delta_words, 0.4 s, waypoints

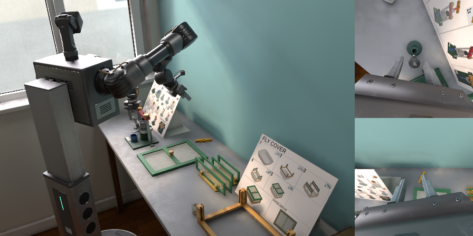R -4 697 1822, 52 74 43, 64 0 -77, 40. L -348 926 2096, 0 100 0, 94 0 -34, 52. Base. Camera 1002, -3 41 91, 100 7 0

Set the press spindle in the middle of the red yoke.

R right 0 L down 12 tipaway 0
